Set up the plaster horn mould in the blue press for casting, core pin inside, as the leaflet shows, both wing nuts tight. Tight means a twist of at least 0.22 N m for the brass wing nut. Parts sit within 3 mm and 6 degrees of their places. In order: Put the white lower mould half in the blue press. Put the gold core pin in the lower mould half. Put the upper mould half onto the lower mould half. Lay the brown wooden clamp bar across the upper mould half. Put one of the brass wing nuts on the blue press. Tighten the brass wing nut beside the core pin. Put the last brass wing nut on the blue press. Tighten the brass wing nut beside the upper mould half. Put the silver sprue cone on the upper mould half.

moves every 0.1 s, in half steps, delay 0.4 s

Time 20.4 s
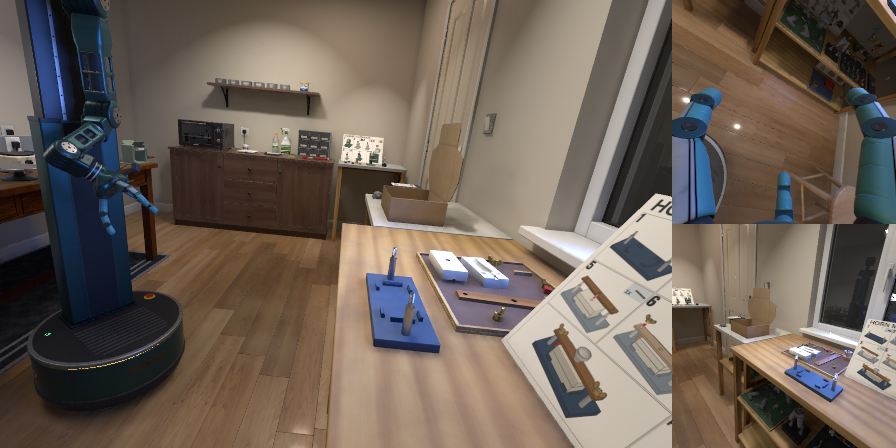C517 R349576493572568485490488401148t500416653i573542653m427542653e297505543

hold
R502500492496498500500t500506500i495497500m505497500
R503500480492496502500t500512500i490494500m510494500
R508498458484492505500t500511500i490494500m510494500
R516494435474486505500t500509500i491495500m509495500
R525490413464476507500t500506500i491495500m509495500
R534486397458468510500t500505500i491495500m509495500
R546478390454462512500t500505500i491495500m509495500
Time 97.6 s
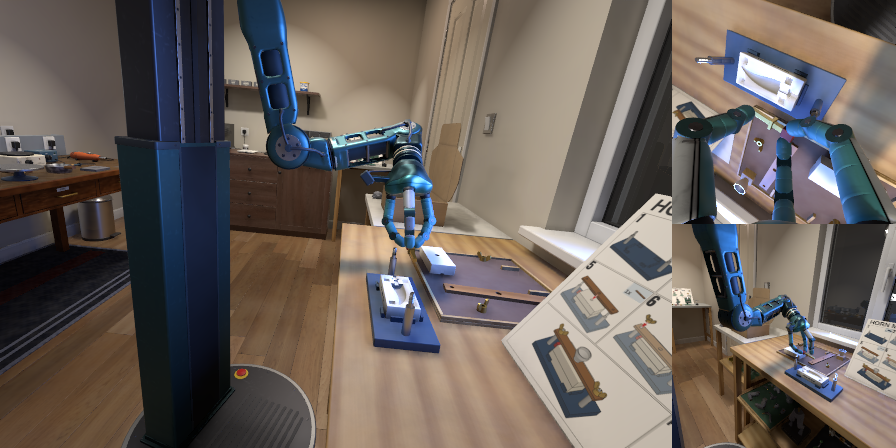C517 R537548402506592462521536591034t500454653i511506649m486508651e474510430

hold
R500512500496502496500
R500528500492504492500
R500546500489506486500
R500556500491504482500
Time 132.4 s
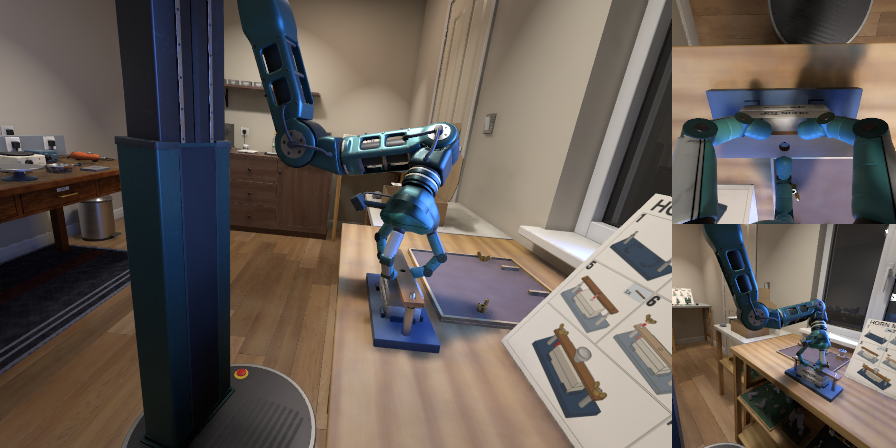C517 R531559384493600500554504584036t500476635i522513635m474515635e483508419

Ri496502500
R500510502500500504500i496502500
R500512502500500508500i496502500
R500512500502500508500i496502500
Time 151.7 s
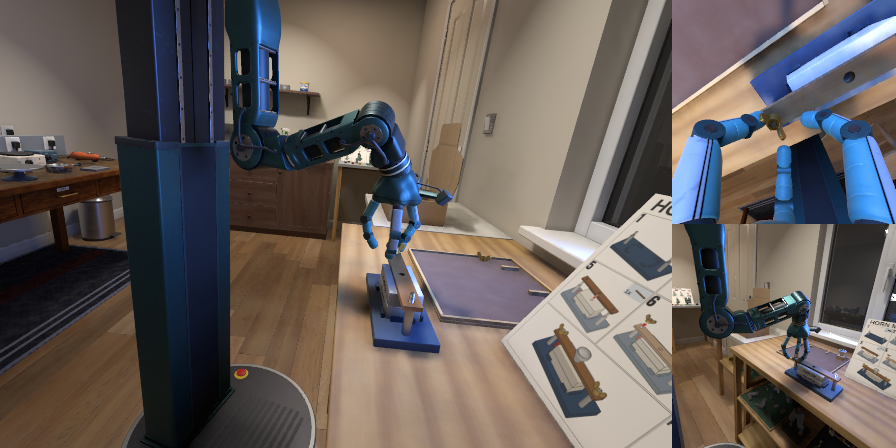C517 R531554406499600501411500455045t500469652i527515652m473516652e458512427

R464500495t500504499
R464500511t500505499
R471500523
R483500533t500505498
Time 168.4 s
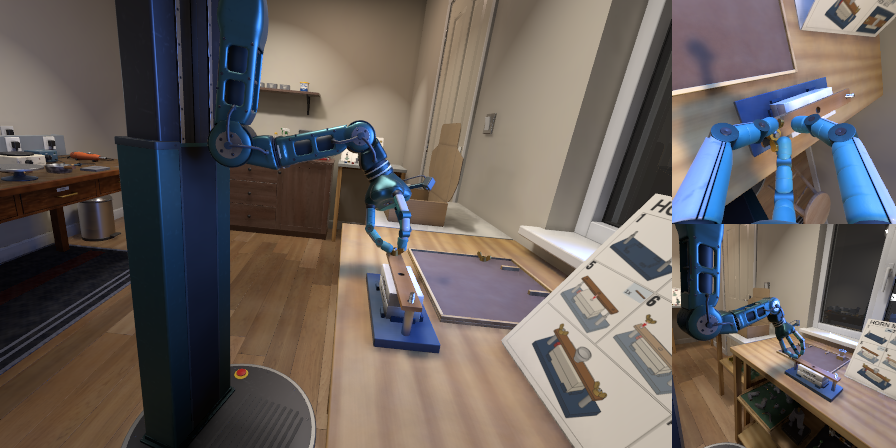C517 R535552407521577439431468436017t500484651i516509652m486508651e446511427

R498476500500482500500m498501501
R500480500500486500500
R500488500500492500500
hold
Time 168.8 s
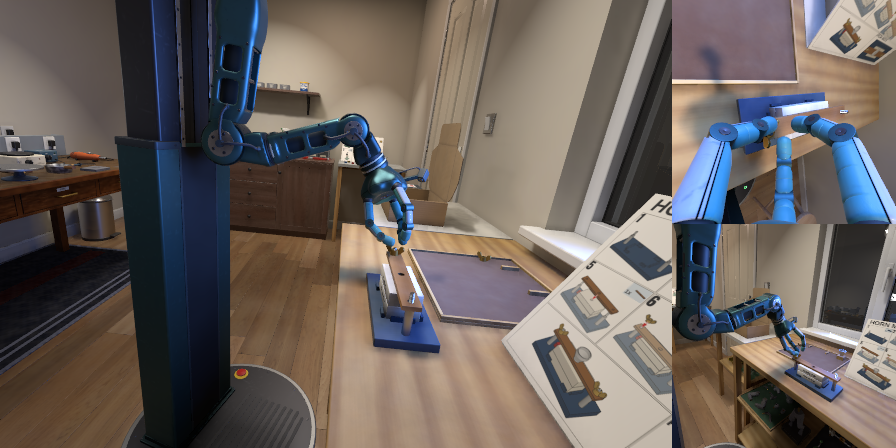C517 R535548407530577443442468425019t500482652i516509652m485509652e442511428

hold
hold
R500488502496498500500t500494500i506503500m495503500
R502472506492494500500t500489500i510506500m490506500
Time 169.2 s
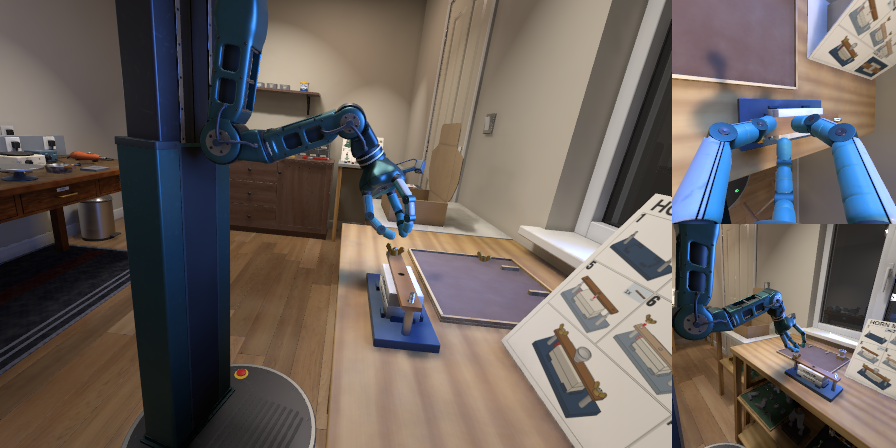C517 R535544407536577447450468420021t500481652i516509652m483510653e442511429

R504454512484486501500t500485500i514508500m486508500
R507440518476478501500t500487500i513507500m488507500
R509432526464468501500
R511432532454460502500t500496500
R513442536450456504500
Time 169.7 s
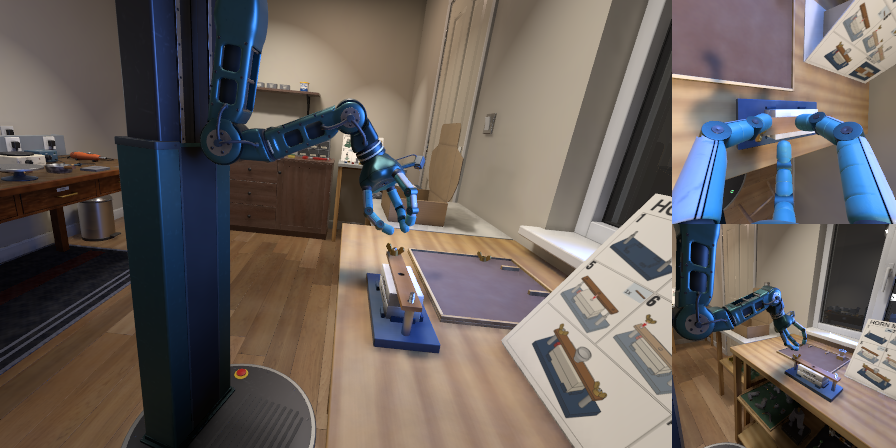C517 R535540408538575445452465419037t500473652i523513652m477513653e442511428

R515454533448454506500
R517464531446452506500
R521470531446450508500
R523476529446450510500
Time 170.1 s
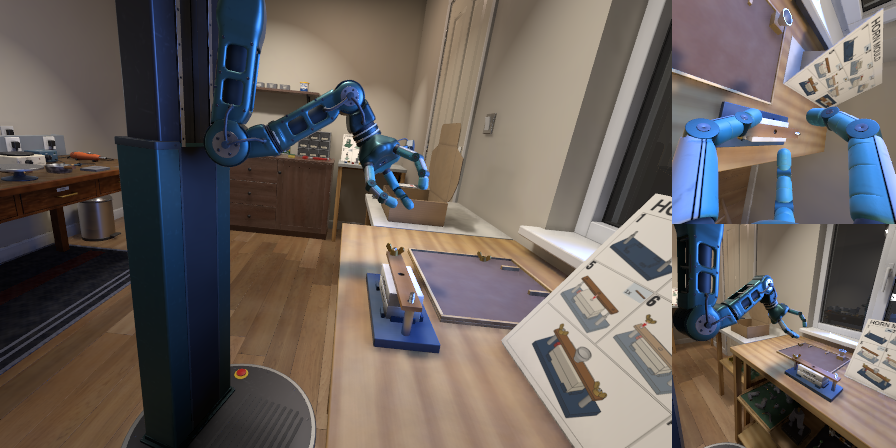C517 R538526413552558438473442423059t500462652i533519652m467519653e444511426

R525478529446452510500
R527480529448452512500
R531480527448452512500
R535482525448452514500
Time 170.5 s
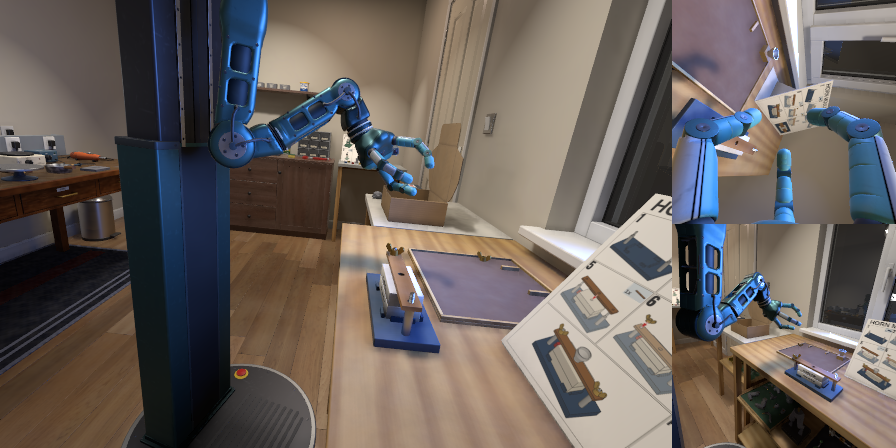C517 R542518420571538441500416446060t500462652i533519652m467519653e445511423

R537486527447452516500
R541486527447452518500
R543486526447454520500
R547486526447454520500
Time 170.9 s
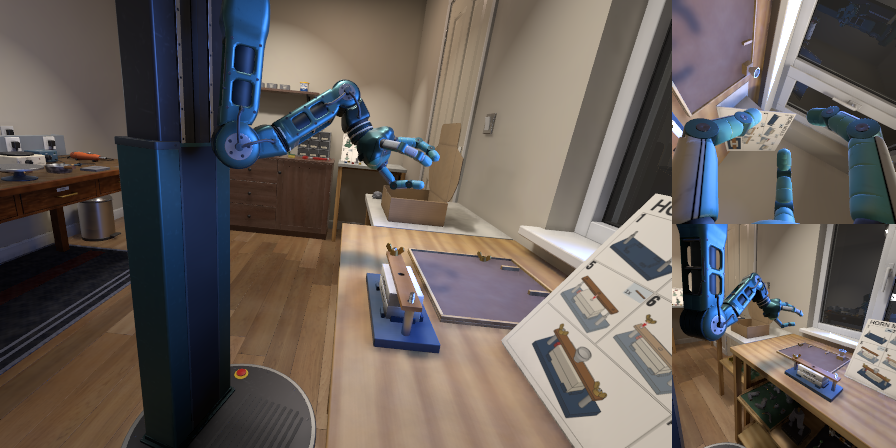C517 R548514426587525457520403484060t500462652i533519652m467519653e448512423

R551488528447454522500
R555490528447456524500
R557490530447458526500
R563490532445458526500
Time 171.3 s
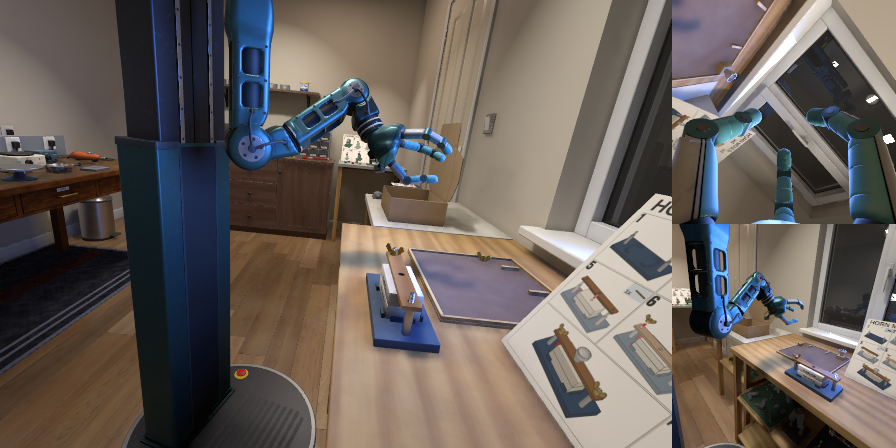C517 R557511432595524479530409530060t500462652i533519652m467519653e453512426

R565490534445458526500
R569492533445460528500
R571492535445462530500
R573494537445464532500
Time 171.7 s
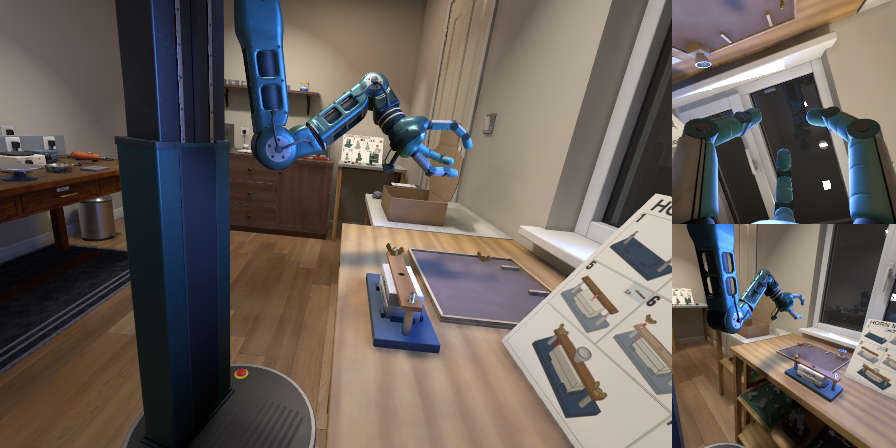C517 R569509439593537498528434570060t500462652i533519652m467519653e466512431

R577496539445466532500
R580496541445466534500
R580498541445468534500
R571500537451474530500
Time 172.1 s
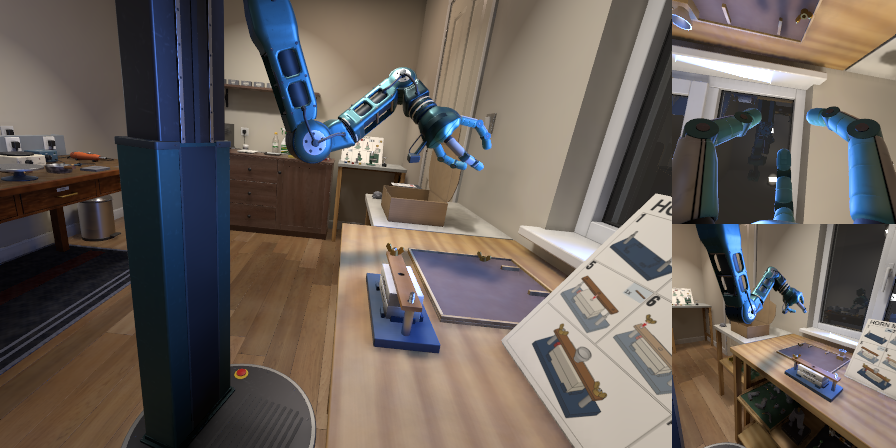C517 R583508446583556505513472595060t500462652i533519652m467519653e484507438

R561502532459480526500
R545502524471484519500
R529502515480490511500
R512504506492496504500
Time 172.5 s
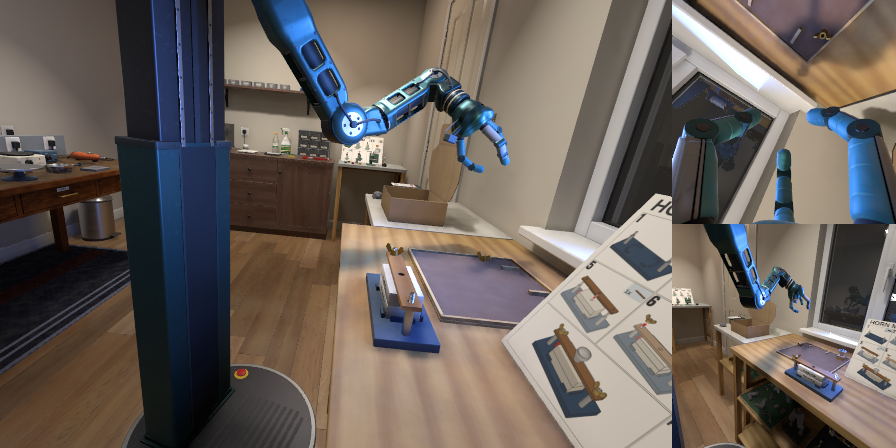C517 R599508454566575496492512599060t500462652i533519652m467519653e503496448

R504502502
R500500500
hold
hold
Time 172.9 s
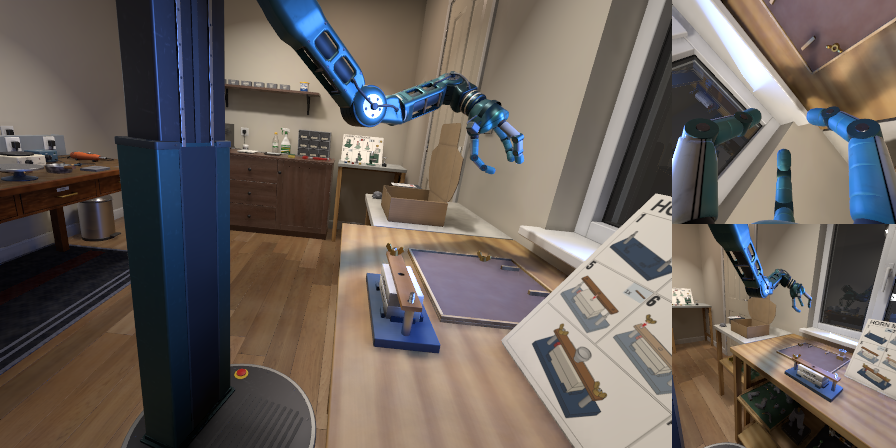C517 R608508458557581487480529594060t500462652i533519652m467519653e513485455

R500506500e498508500
R500518500e500518500
R500530500e500530500
R500540500e500540500
R500550500e498546500
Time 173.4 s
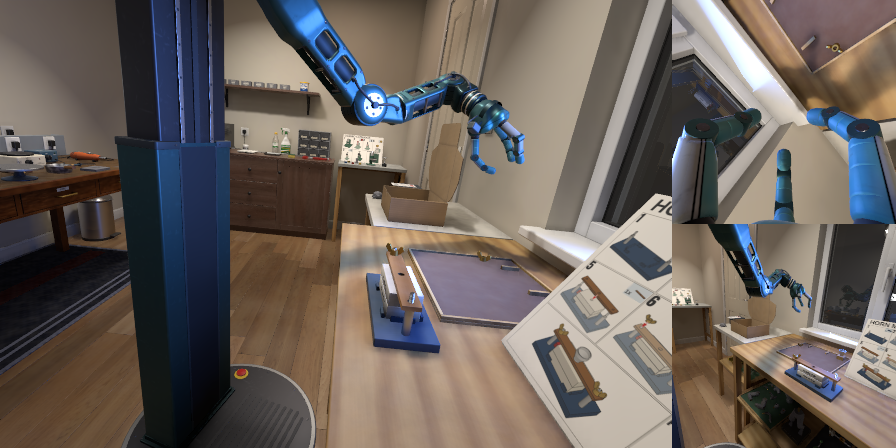C517 R608508458557581487480529594060t500462652i533519652m467519653e514484455

R500554500e498548498
R500552500e498548498
R500548500e500546500
R500544500e500544500
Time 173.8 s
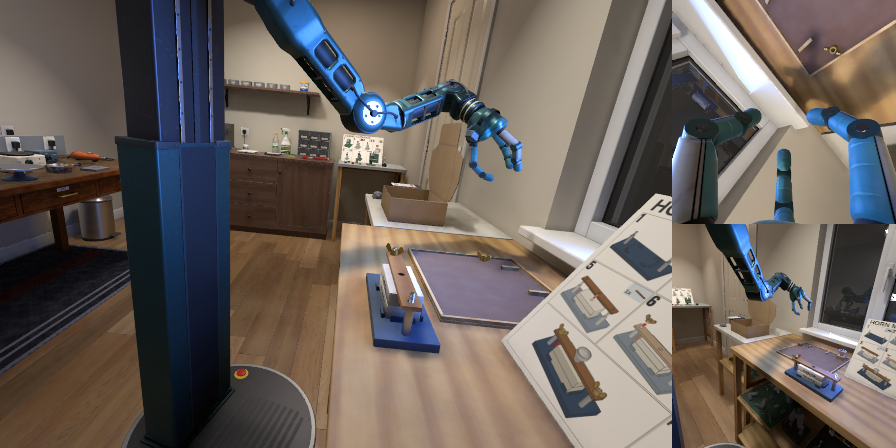C517 R608514458557581487480529594060t500462652i533519652m467519653e514490455

R500542500e500544500
R500542500e500544500
R500544500e500544500
R500544500e500544500
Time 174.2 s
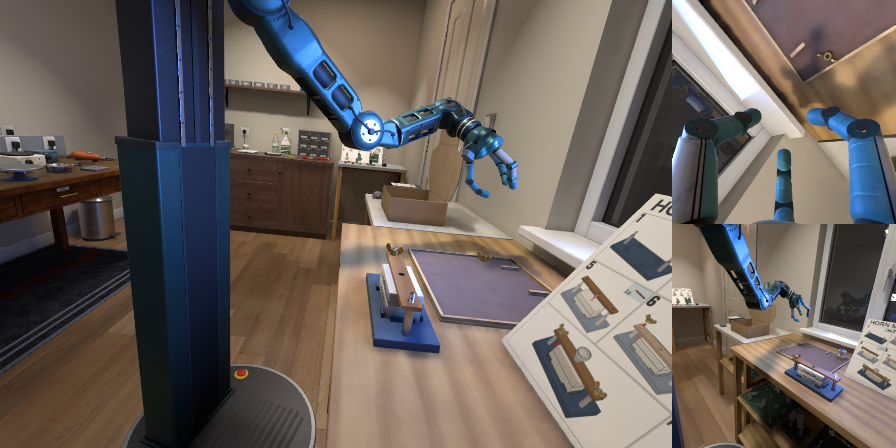C517 R608524458557581487480529594060t500462652i533519652m467519653e513500455

R500546500e498546500
R500544498e500546500
R498546498e498546500
R500542500e500544500
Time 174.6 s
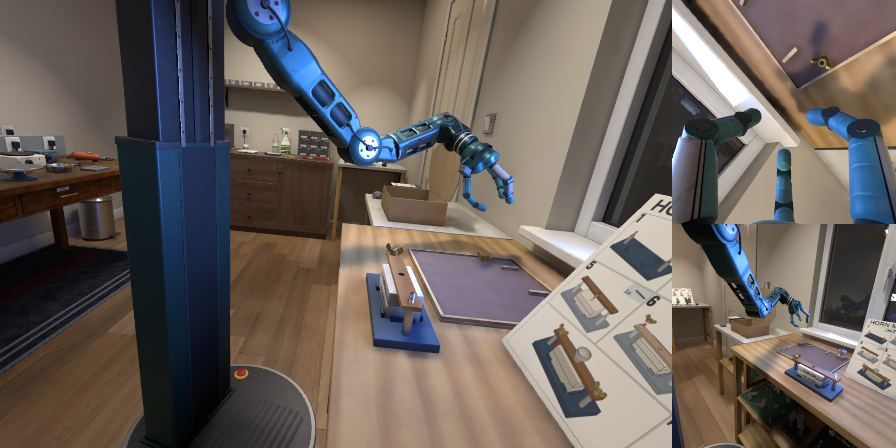C517 R608534459557581487480529594060t500462652i533519652m467519653e513509455

R500544500e500544500
R500542500e500544500
R500534500e500542500
R500522500e502532502
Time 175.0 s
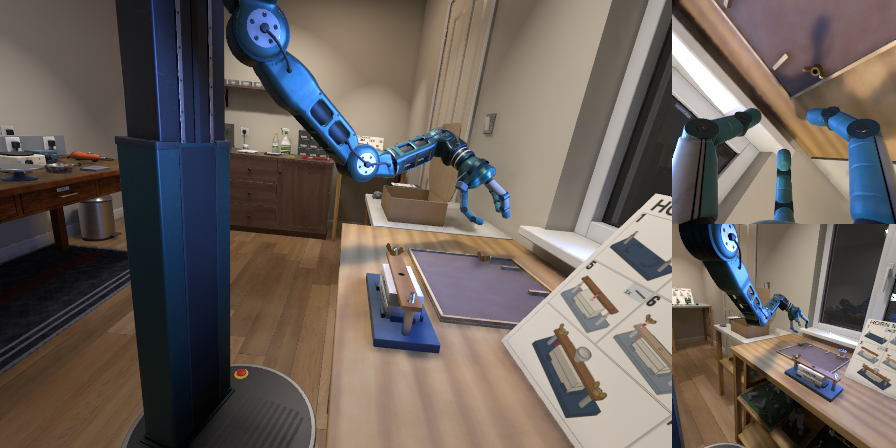C517 R608543458557581487480529594060t500462652i533519652m467519653e513518455

hold
hold
hold
hold
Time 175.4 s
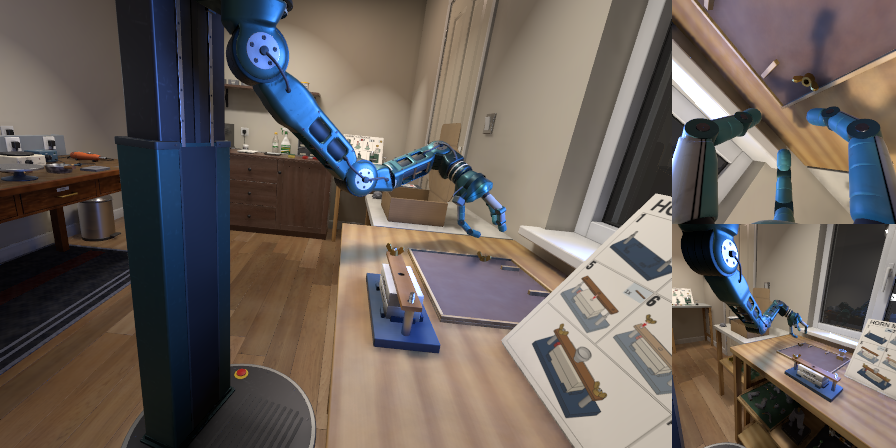C517 R608552458557581487480529594060t500462652i533519652m467519653e513527455

hold
R498516500498498500500
R498530500
R498542500
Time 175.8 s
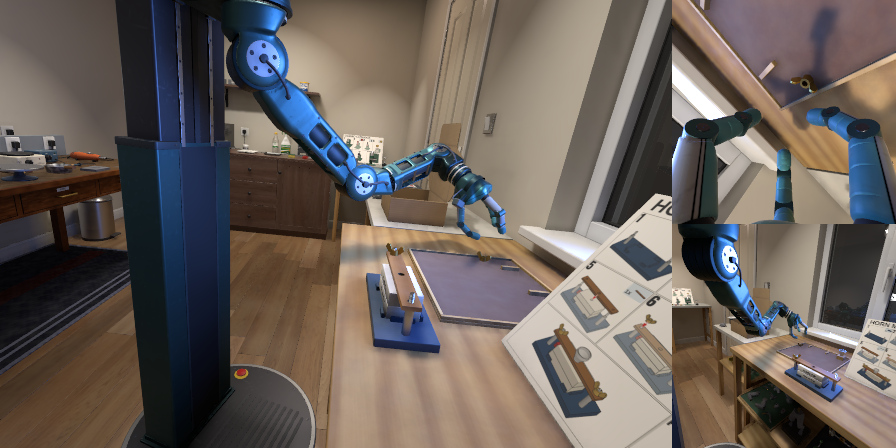C517 R608553458557581487480529594060t500462652i533519652m467519653e514529455

R500544500
R500536500
R500520498
R502508494
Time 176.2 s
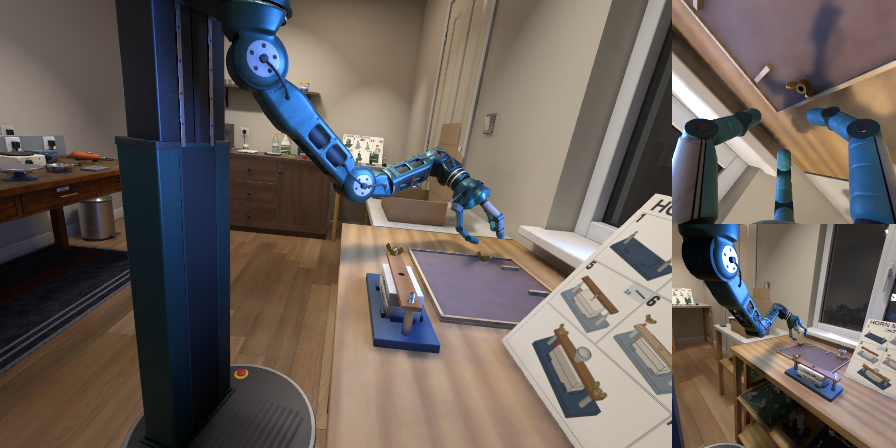C517 R608557458557581487479530593060t500462652i533519652m467519653e513530455

R506504488
R511502480
R517500473
R519498471
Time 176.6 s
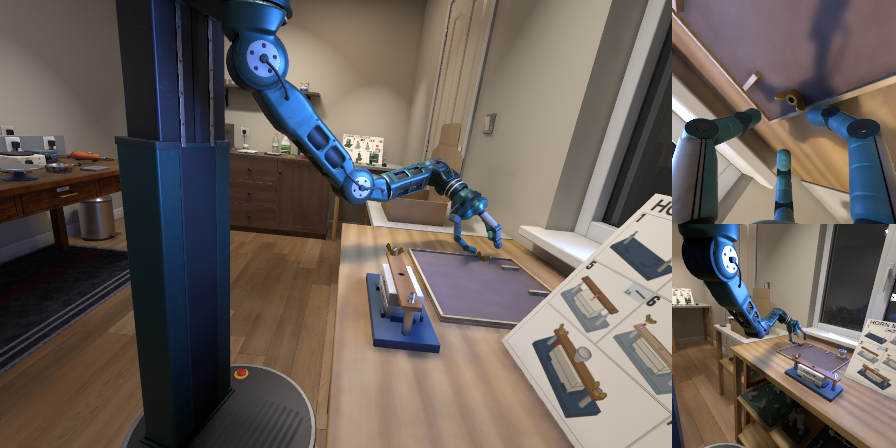C517 R608563458557581487479530593060t500462652i533519652m467519653e512531454

R517498473
R513500478
R509500486
R504494492
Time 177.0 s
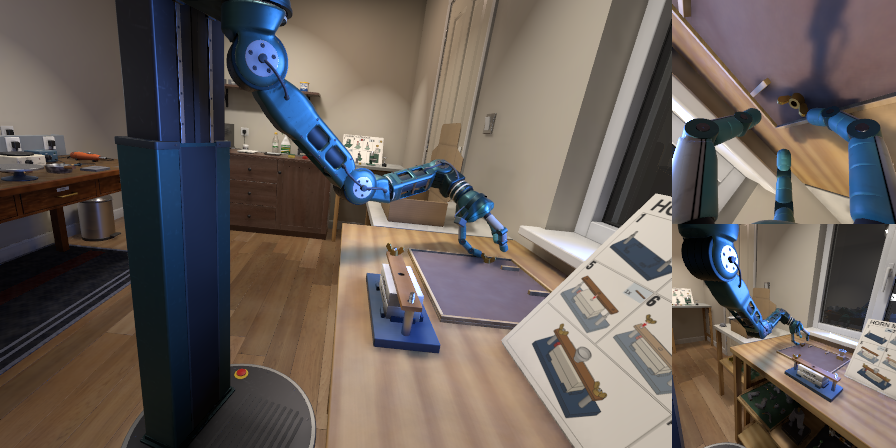C517 R610564454557581487479530593060t500462652i533519652m467519653e513531452

R500486498
R498472502
R498458502
R500456502
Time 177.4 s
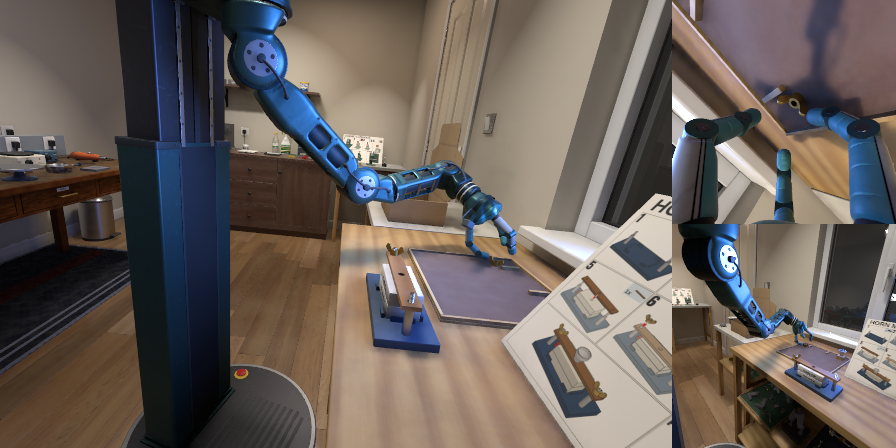C517 R613564450557581487479530593060t500462652i533519652m467519653e515530450

R500466500
R500482500
hold
R500500500
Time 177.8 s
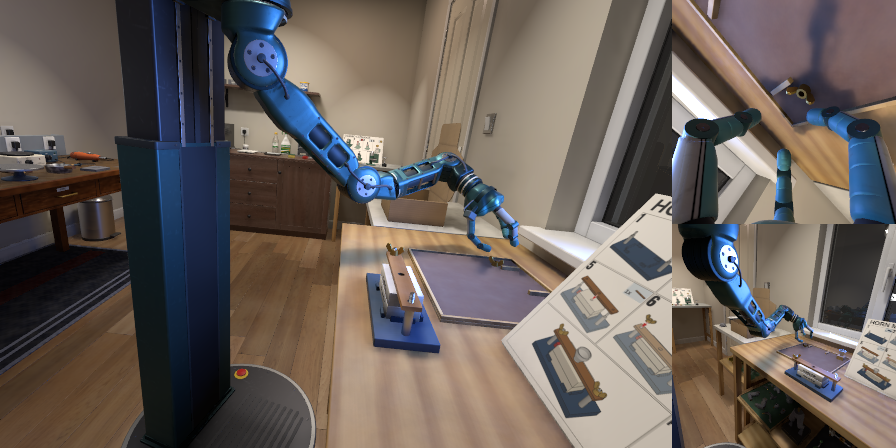C517 R612557450558581487479530593060t500462652i533519652m467519653e515529450

hold
Rt500503500i498499500m503498500
R500500500496498504500t500508500i493496500m508496500
R498500502490498510500t500512500i490494500m511494500
R496500504483494517500t500512500i490494500m511494500
R496502504477492523500t500512500i490494500m511494500
R496506506471488531500t500505500i490494500m505497500
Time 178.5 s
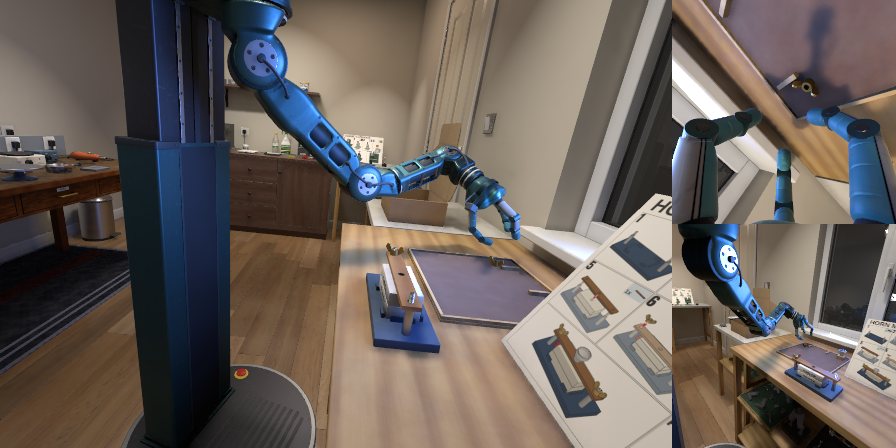C517 R613554450557581487479530593059t500462652i533519652m468519653e516528451

R494510506467486535500t500505500i496498500m505497500
R494514506469488533500t500503500i496498500
R496516504475490529500t500506498i495497498m508496497
R496514504483492521500t500501500i498499500m501499499
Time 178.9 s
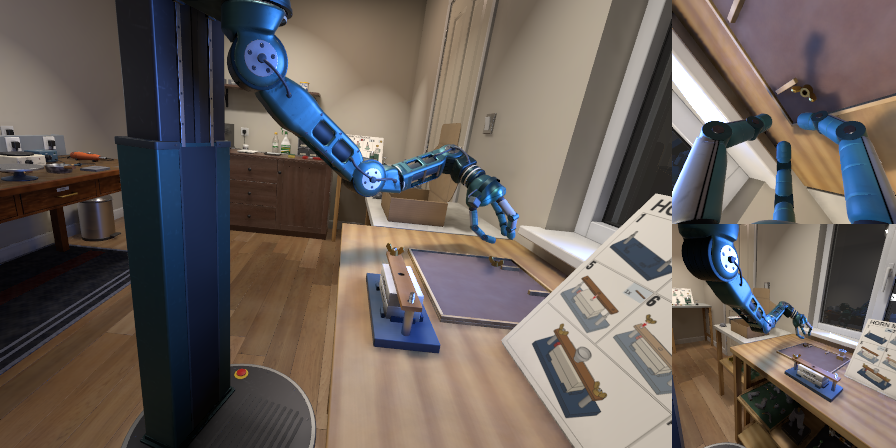C517 R612554450549585480472537589031t500477653i522513652m480512653e519524453

R498512502490494512500
R498508500496498506500t500499501
R500502500m499501501
R500500500500500500500
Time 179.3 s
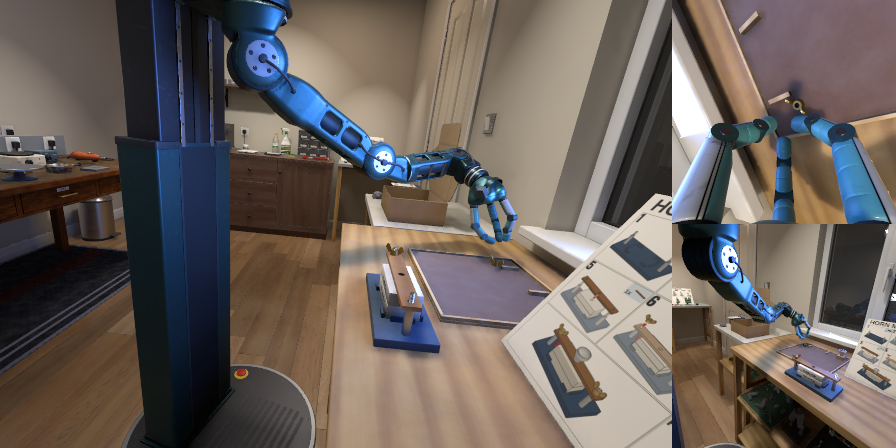C517 R610557451531588464455546576018t500483652i515509652m486508652e524514458

hold
hold
R496512494
R494528488
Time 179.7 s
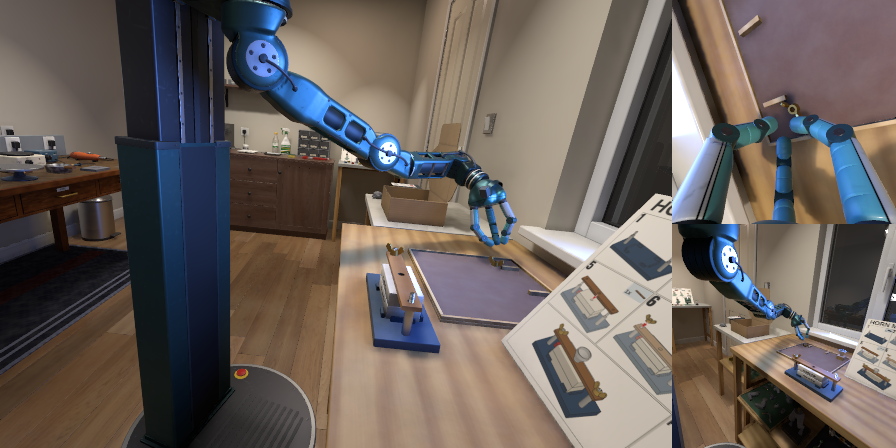C517 R610559451526588461451547573018t500483653i515508652m485509652e526510459

R491540486
R492542488
R494534492
R498520498
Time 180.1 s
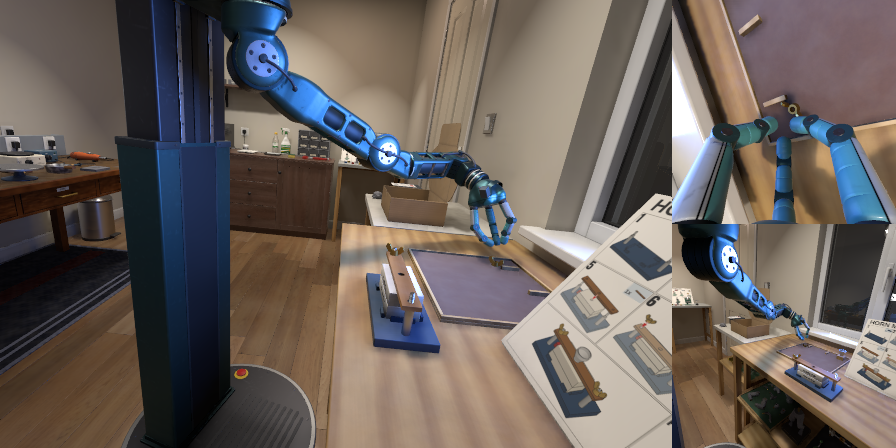C517 R609559451526588461450547573018t500483653i515509652m485509653e526511459

R500508500502500498500
hold
hold
hold
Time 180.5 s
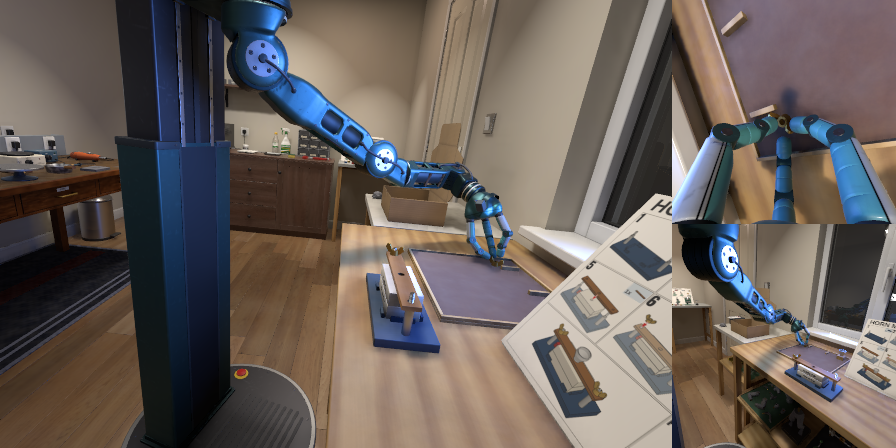C517 R608567449526588461450547573018t500483653i515509652m485509653e524514458

Rt500493499i495497500m505497500
Ri490494495m510494495
Rt500492500i490494495m510494495
Rt500490501i490494494m510494494
Rt500489501i490494494m510494494
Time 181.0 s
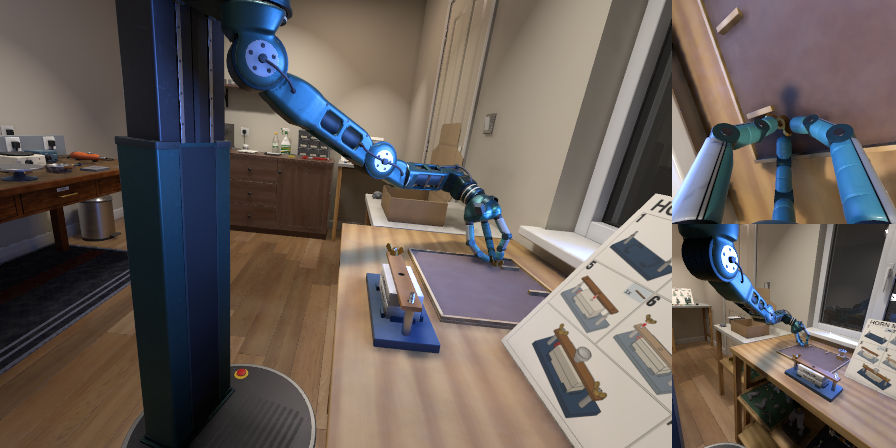C517 R608568449527588461451547573018t500483653i515509652m485509653e524515457

Rt500489500
Rt500489500i491495494
Rt500489500
hold
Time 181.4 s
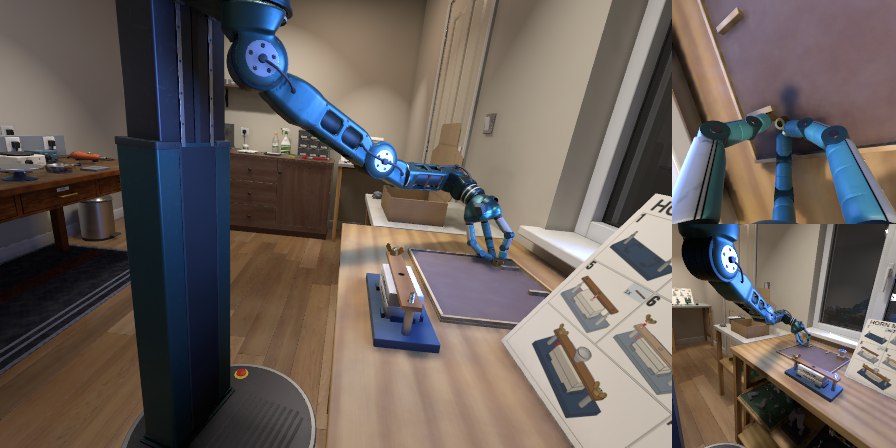C517 R608568449527588461451547573014t500473652i508505650m492505650e524515457

hold
hold
hold
R500494500
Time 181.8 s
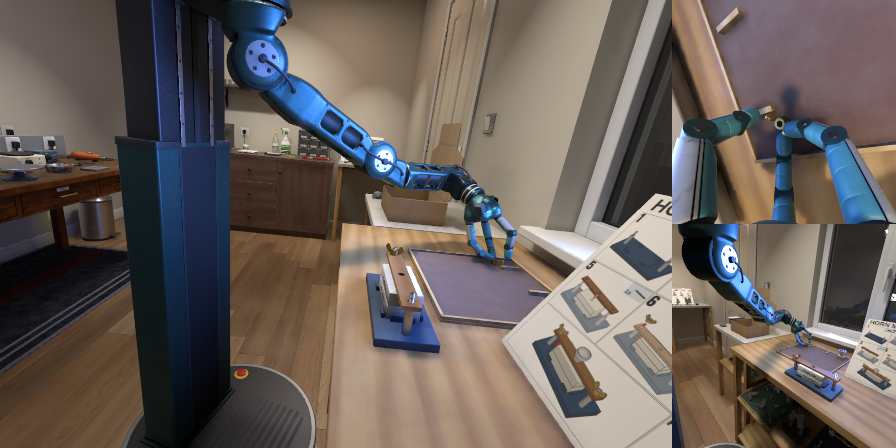C517 R608568449527588461451547573023t500458653i508504649m492505650e524515457

R500482500e504476502
R500466500e504456502
R500450500500500500500e502446502
R498448500e500454500
R500450500e500456500
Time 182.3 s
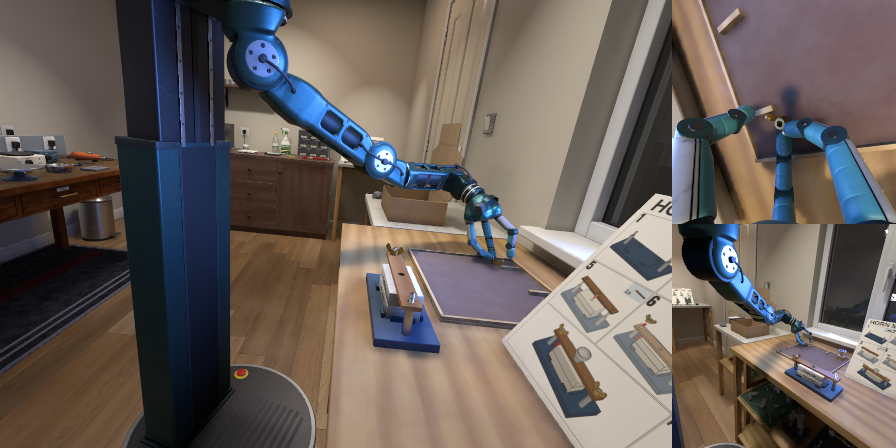C517 R608568449527588461451547573026t500454653i508504649m492505650e524515457

R500460500e500456500
R500474500e502466500
Re500486500
hold
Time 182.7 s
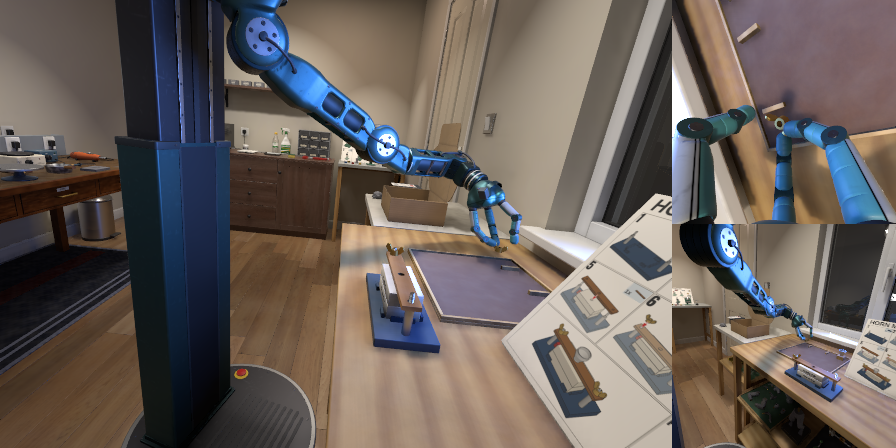C517 R608558449527588461451547573026t500454653i508504649m492505650e524505458

hold
hold
hold
R496492488500502500500
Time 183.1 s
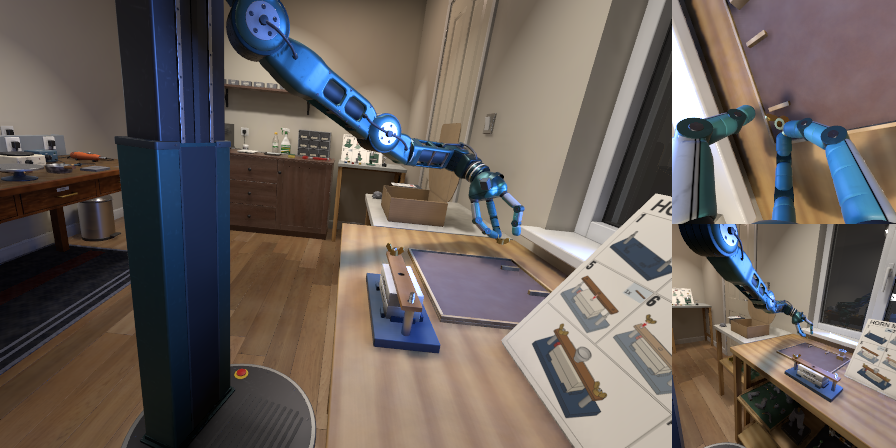C517 R608553449527588461451547573026t500454653i508504649m492505650e525499458

R491484474500506500500
R484480453500510500500
R475474431500514500500
R463476407498518500500
R454478394498522498500
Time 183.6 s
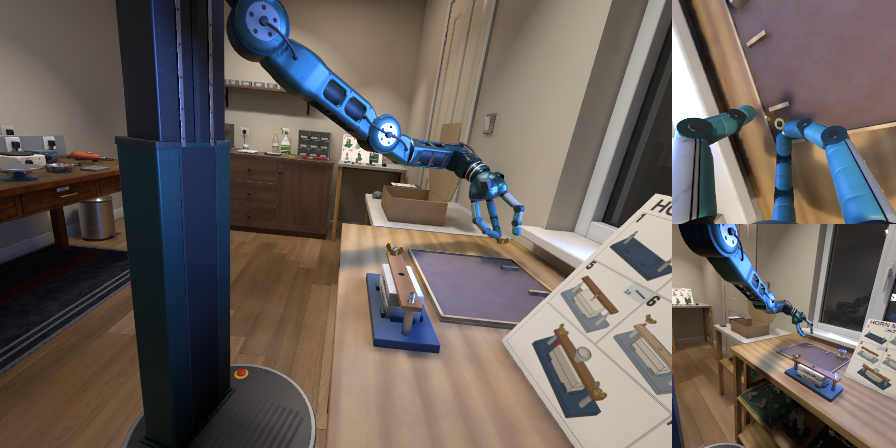C517 R608553448526588461451547573026t500454653i508504649m492505650e524500457

R446484388500522498500
R440486388500520500500
R432490392498520500500
R426494397498520500500
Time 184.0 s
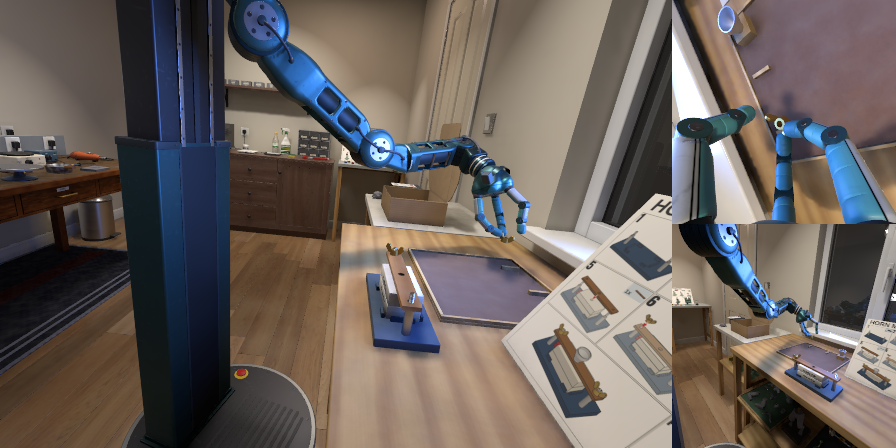C517 R603548435523588459458547578026t500454653i508504649m492505650e520509450

R420496399498518500500
R416496403498516500500
R411498407498516500500
R409498413500516502500
